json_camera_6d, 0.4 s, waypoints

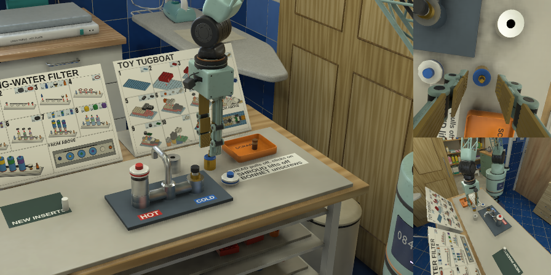R 10 16 1753, -1 90 44, -48 -39 79, 50. Camera 886, 1 -90 -44
{"arm": {"position": [0.010, 0.016, 1.753], "rotation": [-0.879, 0.205, -0.431, -0.477, -0.392, 0.786], "gripper": 0.050}}

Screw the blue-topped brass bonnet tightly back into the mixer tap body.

{"arm": {"position": [0.010, 0.060, 1.773], "rotation": [-0.879, 0.204, -0.431, -0.477, -0.394, 0.786], "gripper": 0.050}}
